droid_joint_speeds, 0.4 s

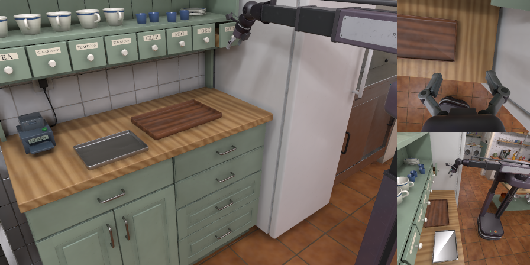R joints 84 141 171 5 -59 -18, 163 -886 359, 13 -51 -85, -93 -37 8, 70. Torso joints 936. Camera 870 401 672, -34 -82 -46, -92 38 -1

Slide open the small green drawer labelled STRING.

[0.24, 0.055, 0.053, 0.19, 0.11, 0.01, 0.00, 0.000]
